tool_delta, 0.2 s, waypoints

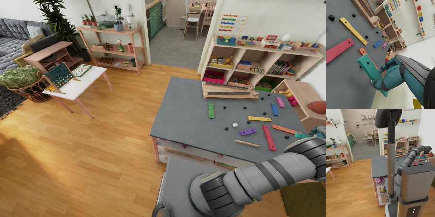R 768 535 219, 23 97 -11, 42 0 91, 14, tips 13 20 104, 13 57 105, 5 37 54. Base. Head 15 52. Camera 661, 0 79 62, 100 0 0

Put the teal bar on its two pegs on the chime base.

R499500501500500500486t501507498i501494498m500500500 B500512500 E499500
